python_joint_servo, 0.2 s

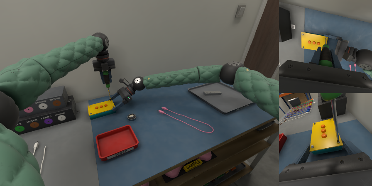R joints 93 34 -102 86 -33 33 -64, 911 25 33, 13 87 -47, 99 -15 0, 100. L joints 105 18 -95 68 103 -95 38, 942 22 179, 1 0 -100, -20 -98 0, 29. Torso joints 456. Base. Camera 267 210 487, 74 -44 -51, -53 -85 -4
right.servo_j([1.630, 0.598, -1.781, 1.505, -0.582, 0.581, -1.112])
right.gripper.move(0.100)
left.servo_j([1.838, 0.322, -1.654, 1.184, 1.796, -1.653, 0.661])
left.gripper.move(0.029)
torso.move(0.456)
base.move(0.000, 0.000, 0.000)

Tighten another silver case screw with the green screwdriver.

right.servo_j([1.631, 0.598, -1.782, 1.505, -0.583, 0.581, -1.111])
right.gripper.move(0.088)
left.servo_j([1.821, 0.324, -1.626, 1.181, 1.769, -1.675, 0.180])
left.gripper.move(0.010)
